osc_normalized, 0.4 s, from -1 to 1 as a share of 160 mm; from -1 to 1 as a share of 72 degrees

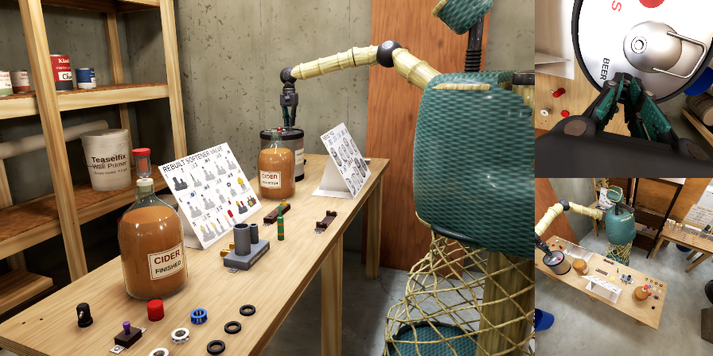R 947 -239 276, 0 0 -100, 97 25 0, 13. Base. Camera -308 1374 564, 64 -72 -27, -76 -65 -4

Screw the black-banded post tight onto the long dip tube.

[0.000, 0.000, -0.002, 0.006, -0.001, -0.639, 0.84, 0.000, 0.000, 0.000]
